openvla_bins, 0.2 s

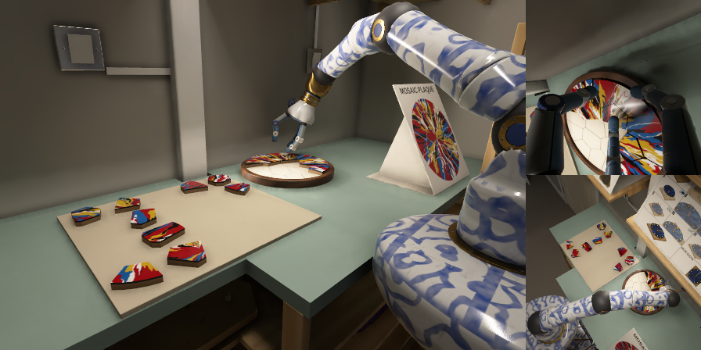R 74 -105 1016, -46 82 33, 88 48 4, 56, tips 0 -36 147, 31 18 146, -31 18 147. Base. Camera 294, 1 -95 -32

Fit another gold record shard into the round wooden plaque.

129 128 128 129 128 127 101 128 128 128 128 128 128 128 128 128 128 148 128
